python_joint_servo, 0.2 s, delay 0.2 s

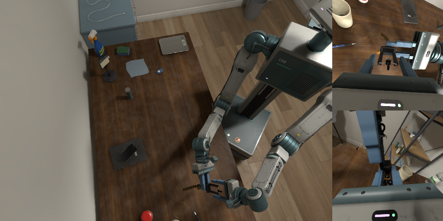R joints 33 -2 83 -140 60 -73, 798 -100 210, 73 58 -35, 67 -54 51, 19. L joints 59 -15 52 27 -95 -27, 785 -58 239, 11 -61 -78, -73 -58 35, 62. Torso joints 727. Camera 951 -228 1264, -35 -23 -91, -54 84 -1
right.servo_j([0.577, -0.041, 1.453, -2.441, 1.040, -1.275])
right.gripper.move(0.019)
left.servo_j([1.034, -0.265, 0.901, 0.479, -1.651, -0.469])
left.gripper.move(0.062)
torso.move(0.727)

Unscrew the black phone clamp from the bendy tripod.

right.gripper.move(0.000)
left.servo_j([1.073, -0.277, 0.808, 0.477, -1.595, -0.481])
